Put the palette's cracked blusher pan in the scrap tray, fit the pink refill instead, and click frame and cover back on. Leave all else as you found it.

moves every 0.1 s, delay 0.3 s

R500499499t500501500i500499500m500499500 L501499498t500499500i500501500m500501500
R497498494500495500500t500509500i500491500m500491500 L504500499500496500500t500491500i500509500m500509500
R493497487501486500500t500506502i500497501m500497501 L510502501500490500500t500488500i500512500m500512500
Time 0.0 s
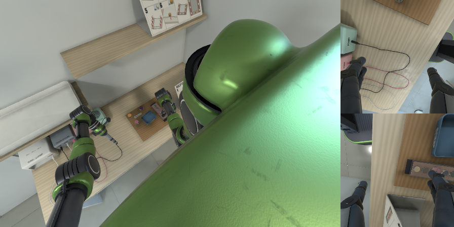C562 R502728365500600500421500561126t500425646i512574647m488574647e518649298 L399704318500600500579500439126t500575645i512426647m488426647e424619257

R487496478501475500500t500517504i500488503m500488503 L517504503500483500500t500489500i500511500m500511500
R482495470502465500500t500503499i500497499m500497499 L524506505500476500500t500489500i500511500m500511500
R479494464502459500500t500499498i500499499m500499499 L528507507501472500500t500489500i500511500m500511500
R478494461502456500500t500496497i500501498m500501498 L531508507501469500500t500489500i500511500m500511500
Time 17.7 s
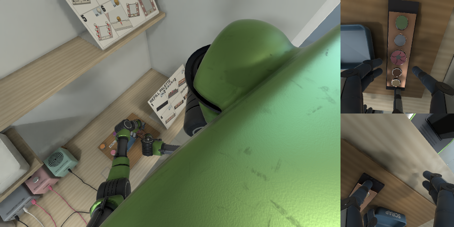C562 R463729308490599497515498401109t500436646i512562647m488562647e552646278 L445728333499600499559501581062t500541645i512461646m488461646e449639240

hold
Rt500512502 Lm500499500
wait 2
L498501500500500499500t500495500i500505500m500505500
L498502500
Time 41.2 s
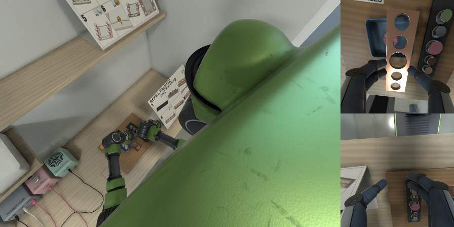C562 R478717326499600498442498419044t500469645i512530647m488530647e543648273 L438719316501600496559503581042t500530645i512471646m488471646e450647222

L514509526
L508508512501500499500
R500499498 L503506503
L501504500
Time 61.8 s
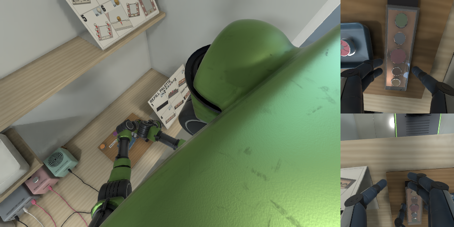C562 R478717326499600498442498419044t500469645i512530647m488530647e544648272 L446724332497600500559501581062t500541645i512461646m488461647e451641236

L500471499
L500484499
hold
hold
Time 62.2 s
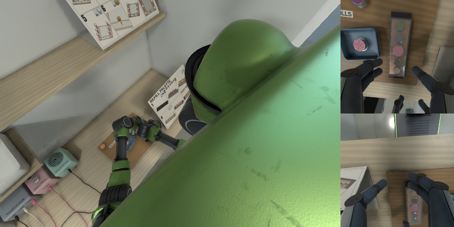C562 R478717326499600498442498419044t500469645i512530647m488530647e543648273 L446710332497600501559501581062t500541646i512461646m488461647e451643233

hold
hold
hold
hold
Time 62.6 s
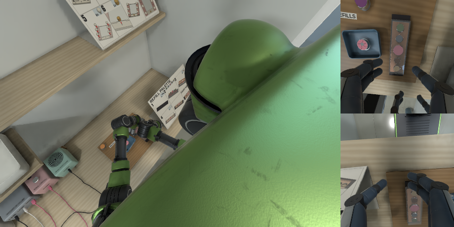C562 R478717326499600498442498419044t500469645i512530647m488530647e544648272 L446709332497600500559502581062t500541646i512461646m488461647e451643233

hold
hold
hold
hold
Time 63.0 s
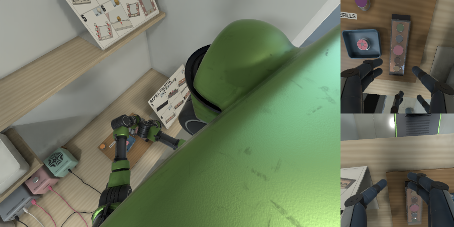C562 R478717326499600498442498419044t500469645i512530647m488530647e544648273 L446709332497600500559502581062t500541646i512461646m488461647e451643233

hold
hold
hold
hold
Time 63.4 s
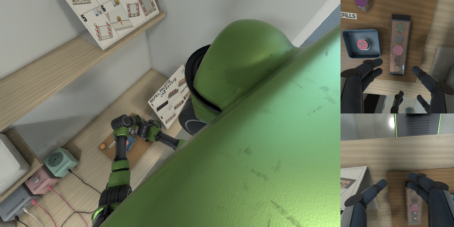C562 R478717326499600498442498419044t500469645i512530647m488530647e544648273 L446709332497600500559502581062t500541646i512461646m488461647e451643233

done
